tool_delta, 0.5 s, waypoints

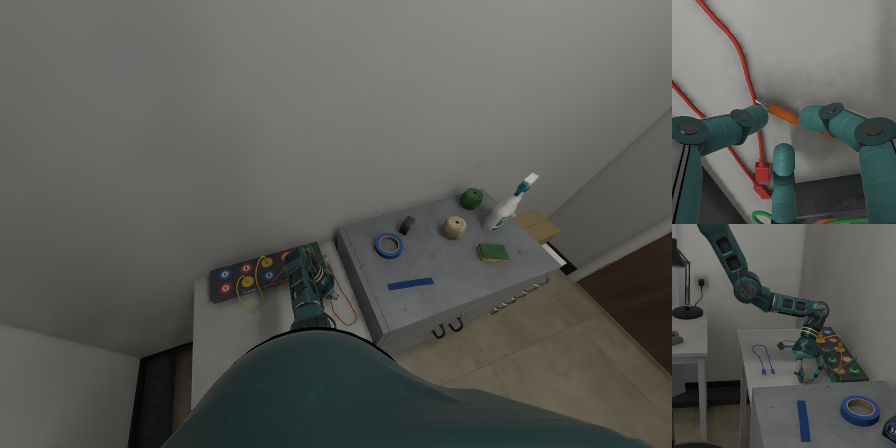R -49 876 342, 3 100 6, -89 0 46, 29, tips 0 -23 153, 19 11 153, -19 11 152. Base. Camera 912, 0 79 61, 100 0 0

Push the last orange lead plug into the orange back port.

R501500518505507500499t500501500i500501500m500501500 B500500500
